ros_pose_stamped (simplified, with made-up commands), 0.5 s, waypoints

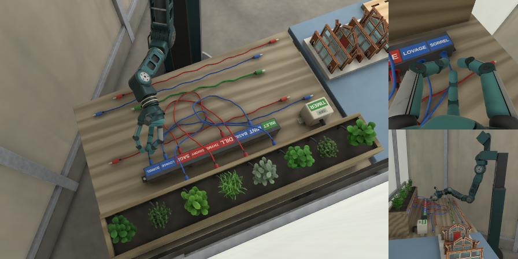R 636 -33 68, 83 -13 -54, -33 -90 -30, 18, tips 0 -17 153, 15 9 153, -15 9 153. Base. Camera 938 197 1057, -36 -6 -93, -6 100 -4
pose: {position: {x: 0.6359, y: -0.0328, z: 0.0679}, orientation: {x: -0.847, y: 0.223, z: -0.480, w: 0.049}}
gripper: {position: 0.0182}
thumb: {thumb_x: 0.0000, thumb_y: -0.0174, thumb_z: 0.1525}
index: {index_x: 0.0151, index_y: 0.0087, index_z: 0.1527}
middle: {middle_x: -0.0151, middle_y: 0.0087, middle_z: 0.1526}
base: {forward: 0.0000, left: 0.0000, turn_left: 0.000}

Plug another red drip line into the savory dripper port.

pose: {position: {x: 0.6205, y: -0.0386, z: 0.0763}, orientation: {x: -0.791, y: -0.052, z: -0.565, w: -0.228}}
gripper: {position: 0.0181}
thumb: {thumb_x: 0.0000, thumb_y: -0.0169, thumb_z: 0.1525}
index: {index_x: 0.0152, index_y: 0.0083, index_z: 0.1527}
middle: {middle_x: -0.0149, middle_y: 0.0088, middle_z: 0.1526}
